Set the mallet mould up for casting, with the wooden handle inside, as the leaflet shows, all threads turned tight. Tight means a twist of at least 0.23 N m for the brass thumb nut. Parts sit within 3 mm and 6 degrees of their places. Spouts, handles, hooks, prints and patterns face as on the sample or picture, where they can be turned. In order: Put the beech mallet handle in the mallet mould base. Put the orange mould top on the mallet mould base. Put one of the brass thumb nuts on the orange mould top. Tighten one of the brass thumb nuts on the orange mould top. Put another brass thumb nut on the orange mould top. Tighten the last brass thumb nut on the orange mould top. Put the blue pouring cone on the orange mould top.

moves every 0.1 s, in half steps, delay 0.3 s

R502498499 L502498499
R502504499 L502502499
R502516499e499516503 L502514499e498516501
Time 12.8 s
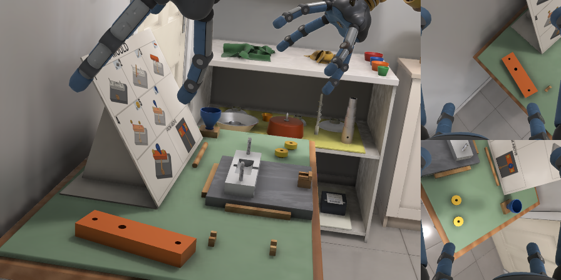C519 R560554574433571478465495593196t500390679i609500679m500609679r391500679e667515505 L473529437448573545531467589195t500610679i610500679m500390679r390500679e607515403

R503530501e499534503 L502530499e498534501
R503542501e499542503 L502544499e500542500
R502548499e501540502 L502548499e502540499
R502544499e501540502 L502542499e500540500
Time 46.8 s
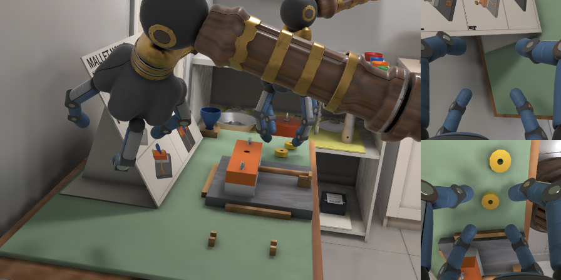C519 R552599567501600499550499413074t500453679i547500679m500546679r453500679e643491601 L467569465469568567595521522098t500559679i559500679m500441679r441500679e591537404

hold
hold
hold
L503498501
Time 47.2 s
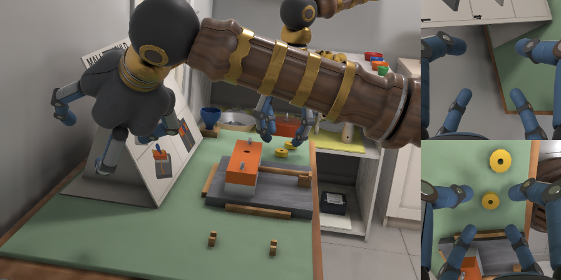C519 R552599567501600499550499413074t500453679i547500679m500546679r453500679e643491601 L465569463468565568595525521098t500559679i559500679m500441679r441500679e591537404

hold
hold
hold
R502504499t500506500i496500500m500495500r505500500
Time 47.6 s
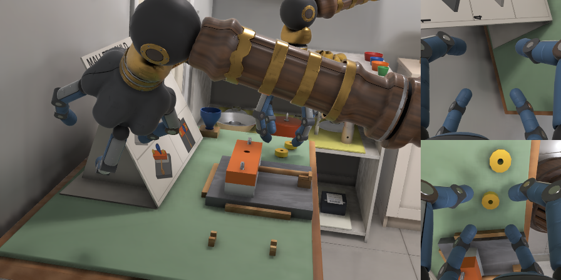C519 R552599567501600499550499413074t500453679i547500679m500546679r453500679e643491601 L465569464468566568595525521098t500559679i559500679m500441679r441500679e591537404

R502510499
R502516499t500506500i496500500m500495500r506500500
R500522500t500506500i495500500m500495500r506500500
R501526497t500505500m500495500r506500500
R501526497t500505500i496500500m500495500r506500500
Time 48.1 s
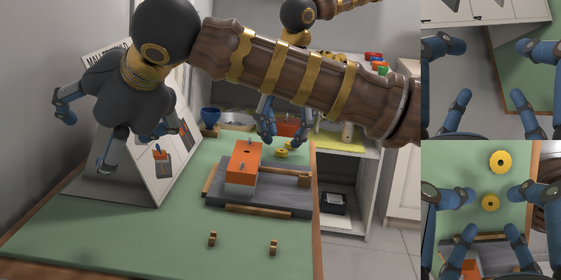C519 R552601567501600499550499413063t500459679i543500679m500542679r458500679e643492600 L465569464468566568595525521098t500559679i559500679m500441679r441500679e591537404

R502522499t500505500i495500500m500494500r506500500 L501500497501500502500
R502518499t500505500m500495500r506500500
R502510499t500505500i495500500m500494500r506500500
R501504497t500505500i495500500m500494500r506500500
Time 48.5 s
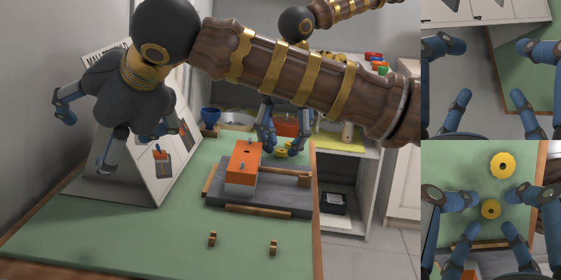C519 R552607567501600499550499413051t500466679i538500679m500536679r465500679e642494598 L465569464467565568594525521098t500559679i559500679m500441679r441500679e591537404

Rt500505500i495500500m500494500r506500500 L502498499
R502500499t500505500i495500500m500494500r506500500
Rt500506500i495500500m500494500r506500500
Rt500506500i495500500m500494500r506500500
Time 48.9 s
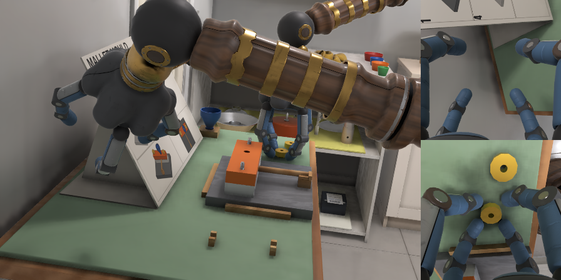C519 R552609567501600499550499413038t500472679i532500679m500529679r472500679e642495597 L465569464467565568594525521098t500559679i559500679m500441679r441500679e591537404

R502498499t500506499i495500500m500494499r507500499
Rt500500499i495500500m500499499r502500499
Ri495500500
Ri495500500
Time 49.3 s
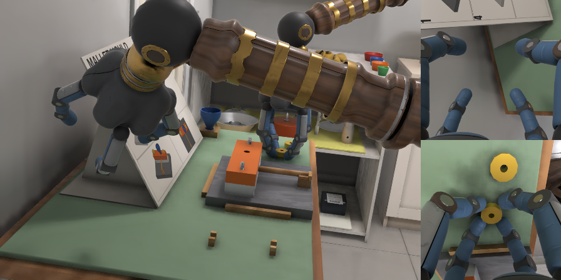C519 R552609567501600499550499413028t500477680i527500679m500525680r477500680e642495598 L465569464467565568594525521098t500559679i559500679m500441679r441500679e591537404

Rt500505498i496500498m500492497r508500497
Rt500511495i489500493m500485493r516500492
Rt500512495i487500492m501483492r518500491
hold
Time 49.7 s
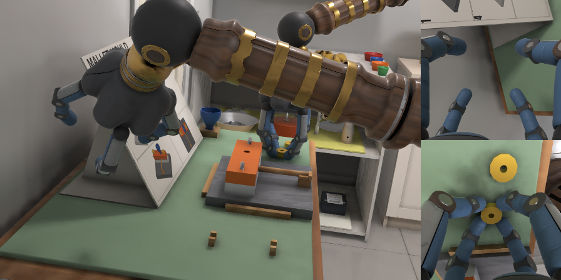C519 R552609567501600499550499413028t500477679i524500680m500525679r476500680e642495597 L465569464467565568594525521098t500559679i559500679m500441679r441500679e591537404

Ri487499493
Ri486499493m500484492r517501491
Rm500483492r518501491
R502492499t500511494m500483491
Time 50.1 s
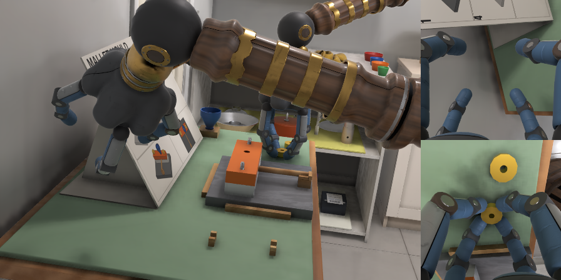C519 R552609567501600499550499413025t500479679i523500678m500523679r478500679e642495597 L465569464467565568594525521098t500559679i559500679m500441679r441500679e591537404

R502484499i485499492r518501490
R502470499t500512494m501482491r519501490
R500460494500496500500i484499492
R494454481500484500500t500513494i483499491m501481490r520501489
R487448462502468499500t500514493i481499490m500479489r522501488
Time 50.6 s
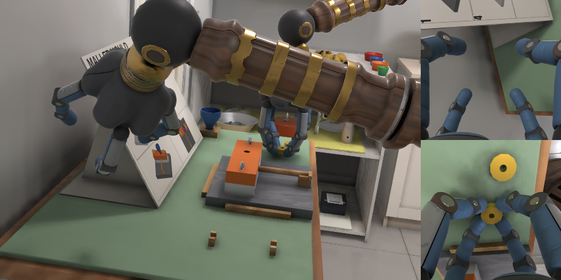C519 R552606567500600499550499413025t500479679i523500678m500523679r478500679e642494599 L465569464467565568594525521098t500559679i559500679m500441679r441500679e591537404

R478448440502454499500
R471452423500446500500
R468456416500442500500
R468460416500440500500
